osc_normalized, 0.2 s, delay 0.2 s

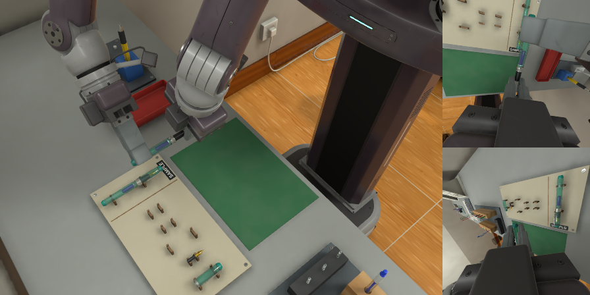R 508 -43 155, 1 69 -73, 0 -73 -69, 11. L 413 -37 156, -3 -34 -94, 1 -94 34, 9. Base. Camera 644 347 721, -36 -46 -81, -78 62 0

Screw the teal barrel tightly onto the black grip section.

[0.000, 0.000, 0.000, 0.000, 0.000, 0.000, 0.99, 0.003, -0.002, 0.001, 0.001, 0.004, -0.001, 0.46, 0.000, 0.000, 0.000]
